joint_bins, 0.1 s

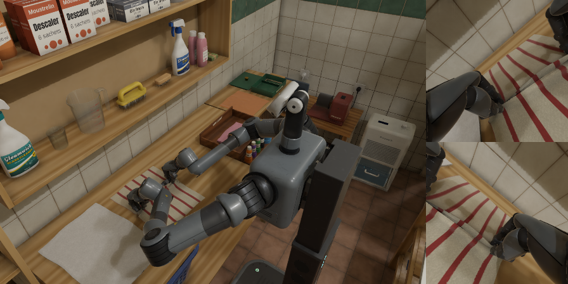R joints 57 27 -77 93 25 -75 86, 591 44 849, 0 0 -100, 100 -1 0, 0, tips 17 37 124, 24 50 125, 6 47 124, -13 42 58. L joints 42 71 -68 111 31 -50 71, 590 242 850, 0 0 -100, -100 1 0, 0, tips 16 -38 124, 24 -49 125, 6 -50 125, -13 -47 121. Torso joints 662. Base. Camera -228 815 1969, 46 -63 -62, -81 -59 0

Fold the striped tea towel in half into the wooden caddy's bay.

129 128 129 128 129 127 127 1 128 128 128 128 128 128 128 128 128 128 128 128 129 129 129 129 130 127 127 1 128 128 128 128 128 128 128 128 128 128 128 128 128 128 128 128
